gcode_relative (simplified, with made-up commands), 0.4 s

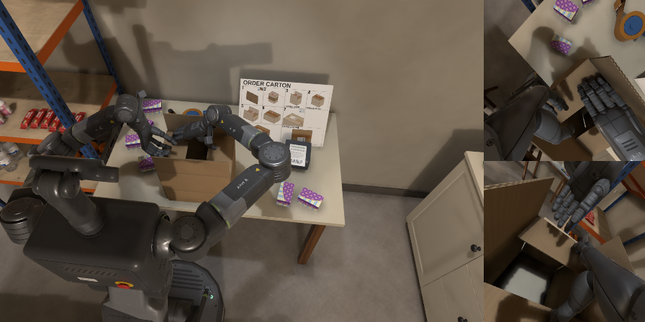R 477 -114 1025, 1 2 -100, 3 100 2, 96, tips 16 -36 106, 21 130 107, 4 131 108, -13 131 104, -31 125 83. L 417 -44 1106, -1 -83 -55, -1 -55 83, 35, tips 15 -24 125, 21 -70 126, 4 -79 127, -12 -70 122, -28 -72 109. Base. Camera -278 -391 2047, 57 6 -82, 11 -99 0

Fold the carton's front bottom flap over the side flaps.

T1 G91 G1 X0.0 Y0.5 Z0.1
T2 G91 G1 X-20.6 Y-8.7 Z75.9 A-7.6 B-0.6 C12.0 S30.1
T2 M100 (middle) 0.0 8.1 -1.2
